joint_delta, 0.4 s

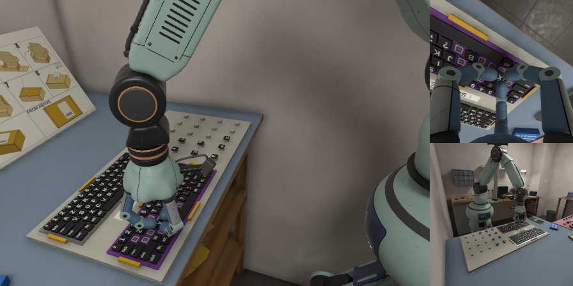R joints -22 32 109 -7 32 -63, 415 182 28, 0 0 -100, -2 100 0, 13, tips 0 -16 132, 12 6 133, -12 7 133. Torso joints 249. Base. Camera 180 513 435, 31 -80 -52, -94 -35 -2

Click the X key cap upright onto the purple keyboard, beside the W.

R499515497504487493487t500503498i494497496m506497496
